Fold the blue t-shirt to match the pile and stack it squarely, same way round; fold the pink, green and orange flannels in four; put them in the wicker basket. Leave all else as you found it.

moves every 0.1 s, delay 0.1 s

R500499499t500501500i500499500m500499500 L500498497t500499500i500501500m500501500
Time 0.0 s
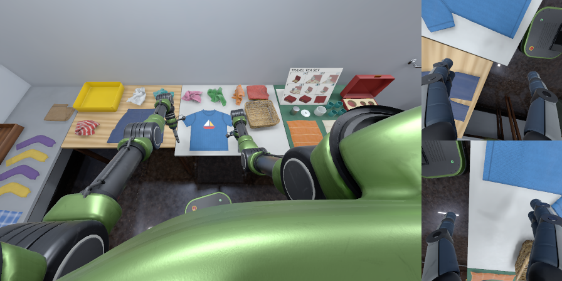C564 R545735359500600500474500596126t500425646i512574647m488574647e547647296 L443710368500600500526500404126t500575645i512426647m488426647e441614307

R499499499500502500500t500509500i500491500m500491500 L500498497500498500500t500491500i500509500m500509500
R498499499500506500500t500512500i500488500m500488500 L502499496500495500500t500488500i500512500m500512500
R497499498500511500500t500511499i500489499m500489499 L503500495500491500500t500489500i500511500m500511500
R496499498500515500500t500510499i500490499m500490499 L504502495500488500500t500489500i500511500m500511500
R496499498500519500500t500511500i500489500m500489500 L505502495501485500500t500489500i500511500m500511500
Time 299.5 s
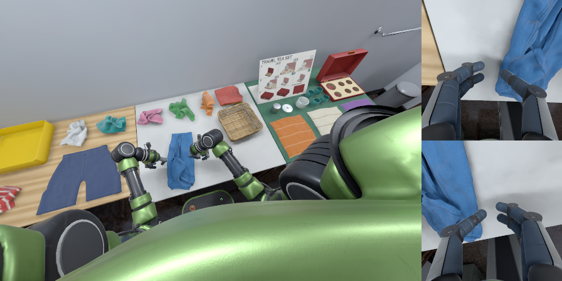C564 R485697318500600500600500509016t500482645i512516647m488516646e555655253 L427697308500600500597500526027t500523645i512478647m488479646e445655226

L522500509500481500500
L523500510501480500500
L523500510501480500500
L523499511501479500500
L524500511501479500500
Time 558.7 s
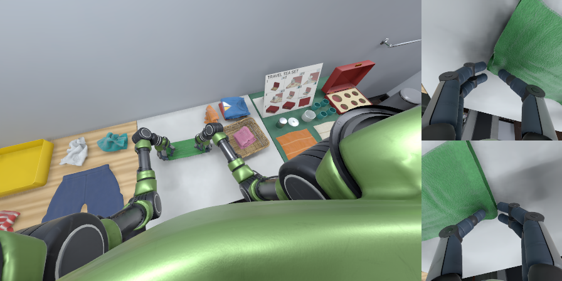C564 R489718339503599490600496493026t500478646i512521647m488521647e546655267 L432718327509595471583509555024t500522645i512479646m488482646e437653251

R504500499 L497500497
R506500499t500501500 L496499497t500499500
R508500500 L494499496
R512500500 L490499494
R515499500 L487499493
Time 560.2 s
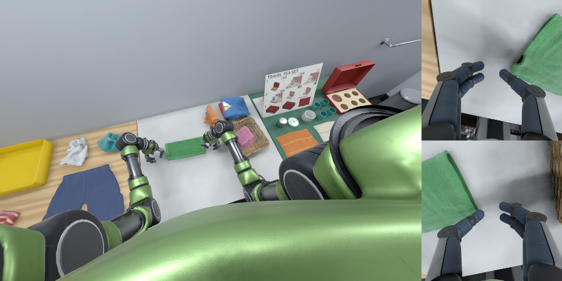C564 R501711340501600497600499500026t500478645i512521647m488521647e549655262 L416711322505599484586504551026t500522646i512479647m488479647e437654244

R501483501502498501500 L488484500505501502500
R501483501503497501500 L489485501505501502500
R501485501 L491486501504501501500
R500487501 L494489501503501501500
L496492500
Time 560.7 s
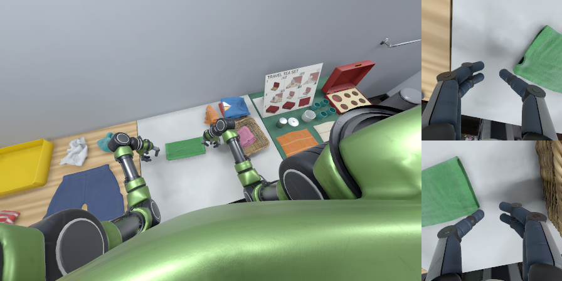C564 R501705341500600500600500503026t500478645i512521647m488521647e549655261 L412705323503600491587502550026t500522646i512479647m488479647e436654243

L499496500
hold
hold
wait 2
R495499499501499500500t500499500i500501500m500501500 L498498499501500500500
R488498498 L496497499502500500500
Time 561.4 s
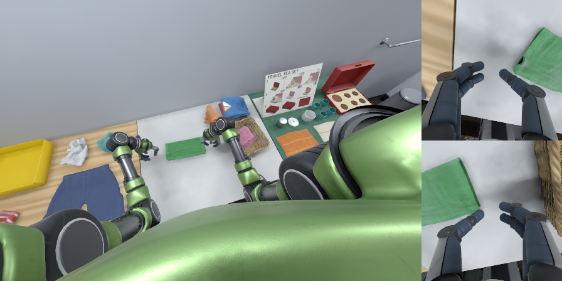C564 R501704341501600500600499503026t500478645i512521647m488521647e549655262 L411704323502600491587502550026t500522646i512479647m488479647e436654243

R478497497500498499500 L493495498503501501500
R470497496500498499500 L490493498504501501500
R464497496500498498500 L488492498504501501500
R461497496500498499500 L487491499504501501500
R459498496500497498500 L487492499504501501500
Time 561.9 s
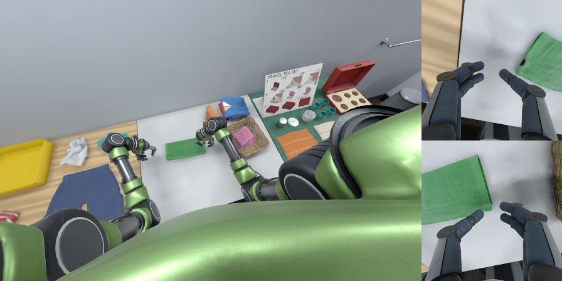C564 R488703341503600500600497506028t500477645i512522647m488522647e546655266 L407701323501600496587501549026t500522646i512479647m488479647e436654243

R459498496500497499500 L486491499505502502500
R459499496500497498500 L486492499505502502500
R459498497501497499500 L486493499505501502500
R459499496501497499500 L487494499504501501500
R458500497500497499500 L486494500503501501500
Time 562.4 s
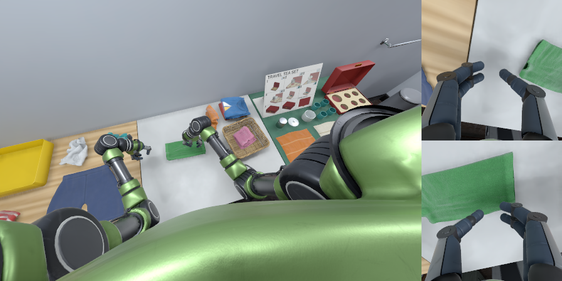C564 R471703339506600501599494510028t500477645i512522647m488522647e539653273 L401698323499600503588499547026t500522646i512479647m488479647e435654242

R458501497500497499500 L486494500503501501500
R457502497500497498500 L485494500503501501500
R457504497501497498500 L485495500503501501500
R457505497501497499500 L485494500503502501500
R459506498501497499500 L486495501503502501500
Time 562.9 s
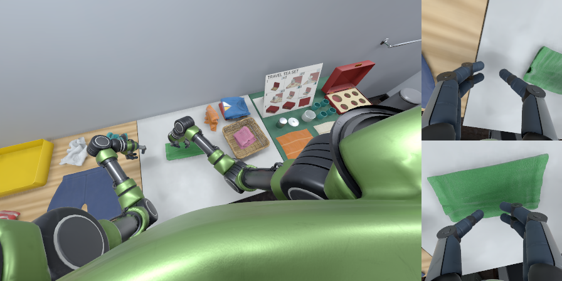C564 R453704339509600501599491515028t500477645i512522647m488522647e528650281 L395696323498600507589498545026t500522646i512479647m488479647e433654244

R460507498500497499500 L487495501503501501500
R462508498500497499500 L489496501503501501500
R464510497500497499500 L490496501503501501500
R465515497 L491496502
R467520497500498500500 L492495502502500501500
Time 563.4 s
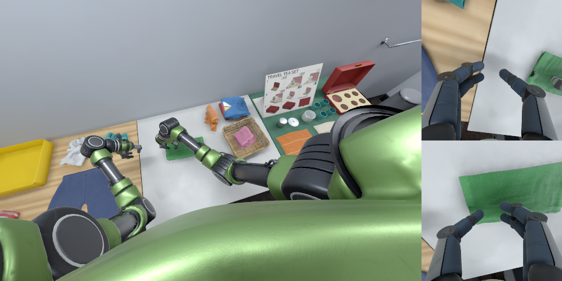C564 R437709338511599502598489519028t500477645i512522647m488522647e516644287 L390695324497599512590497544026t500522646i512479647m488479647e431653245

R474525497 L494496502
R482527498 L497497501502500501500
R491525498501499501500
R497519499
R500512499
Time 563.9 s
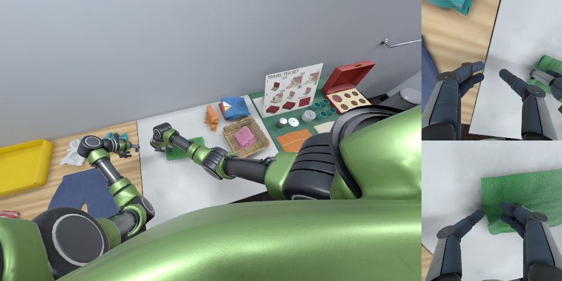C564 R429719337511599502597489520028t500477645i512522647m488522647e508639290 L388694325496599514590497544026t500522646i512479647m488479647e431653245

R501507499
R501504499
hold
hold
Rm500499500
hold
hold
Ri500499500
hold
Rt500499500
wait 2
R503501500t500505500i500495500m500495500
R504501500
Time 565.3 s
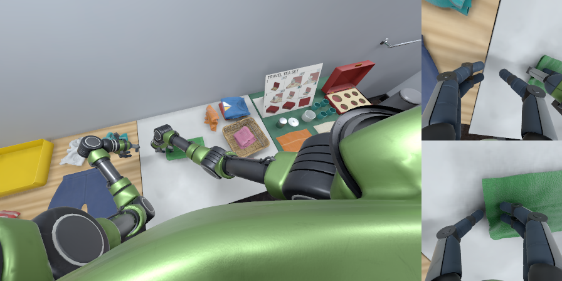C564 R428721338510599503597489520028t500477645i512522647m488522647e507638291 L388694325496599514590497544026t500522646i512479647m488479647e430653245

R505501500t500505500i500495500m500495500
R505501500t500505500i500495500m500495500
R505501500t500505500i500495500m500495500
R505501500t500505500i500495500m500495500
Rt500505500i500495500m500495500
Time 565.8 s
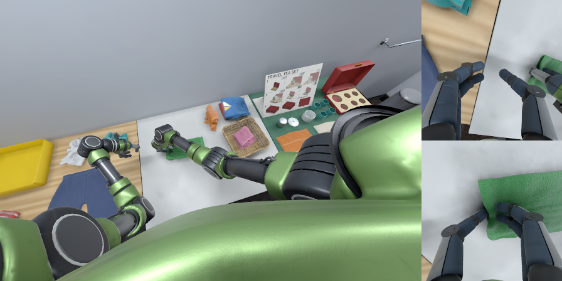C564 R430721338510599503597489520014t500485645i512516647m488516647e508639291 L388694325496599514590497544026t500522646i512479647m488479647e430653245

R505502500t500505500i500495500m500495500
R505502500t500505500i500495500m500495500
R505502500t500506500i500494500m500495500
R505502500t500506499i500494500m500495500
R505503499t500507499i500494500m500495500
